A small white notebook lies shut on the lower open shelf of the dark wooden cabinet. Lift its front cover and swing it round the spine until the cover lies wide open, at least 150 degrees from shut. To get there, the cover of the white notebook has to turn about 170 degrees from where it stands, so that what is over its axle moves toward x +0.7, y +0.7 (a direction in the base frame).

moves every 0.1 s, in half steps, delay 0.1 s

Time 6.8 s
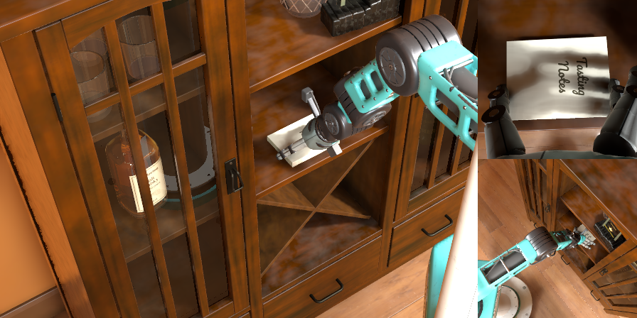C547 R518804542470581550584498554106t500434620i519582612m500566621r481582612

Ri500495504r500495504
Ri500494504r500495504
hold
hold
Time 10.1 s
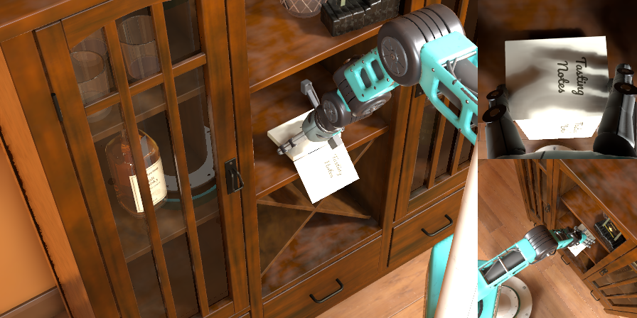C547 R518800542472584547584498555106t500434619i519572620m500565621r481576617

R488514517497500500500
R492508512499500498500
R496506508499500498500
hold
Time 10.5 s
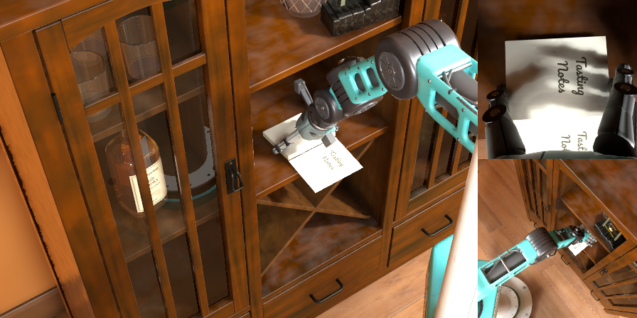C547 R516803546473585545584498555106t500434619i519572620m500565621r481576617

hold
hold
Rt500499499i500510493m500487505r500509493
Rt500494495i500512491m500517490r500515487
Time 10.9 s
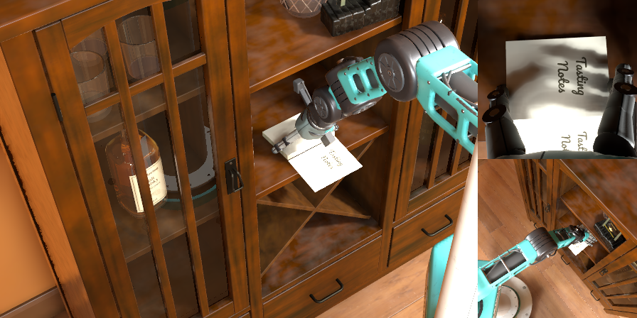C547 R516803546473586544584498555106t500434620i519572620m500565621r481576617

Rt500491493i500512491r500515486
Rt500491493i500510492m500517489r500510490
Rt500495497m500514489r500502498
Rt500497500m500507495r500499501
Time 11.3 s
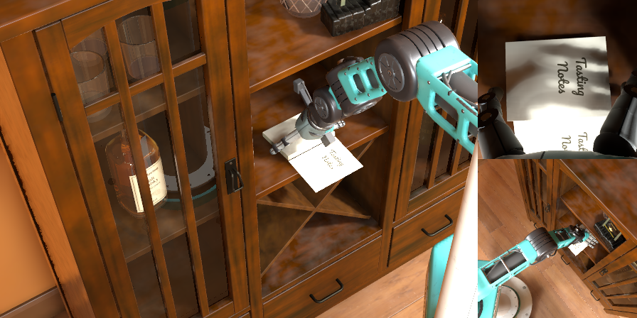C547 R516803546473586544584498555106t500426613i519585609m500581612r481589606

Rm500503498
Rt500499501m500499501r500498502
Rm500498502
hold
Rm500499501
hold
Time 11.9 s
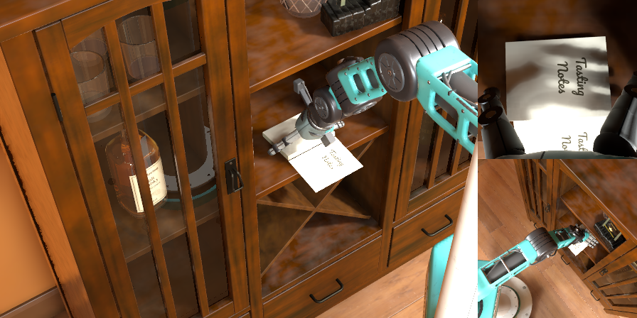C547 R516803546473586544584498555106t500423614i519586609m500586609r481587607

hold
R504490492504500502500
R510476484507500505500
R520456468512500508500
R530446455516500510500
